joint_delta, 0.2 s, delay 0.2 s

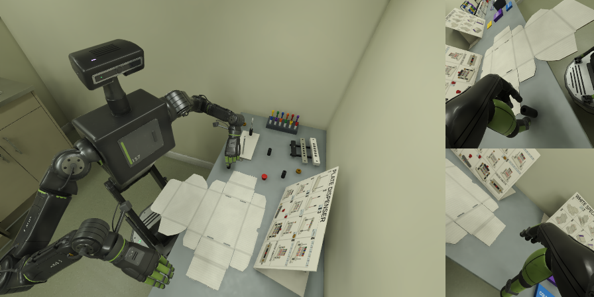R joints 32 57 -18 133 62 -88 25, 402 -231 195, 0 0 -100, 91 41 0, 96, tips 15 -12 123, 21 106 124, 4 106 125, -13 107 122, -28 104 102. L joints -39 47 36 128 87 -78 -54, 250 340 57, 0 0 -100, -49 87 0, 19, tips 15 -23 124, 15 -70 125, 7 -43 74, -10 -40 66, -21 -39 59. Torso joints 425. Base. Camera 676 -242 897, -44 54 -72, 77 64 1

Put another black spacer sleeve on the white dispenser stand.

Rt500500500r500500500 L501493480487487513484490t500493500i500509500m500500500r500500500l500500500
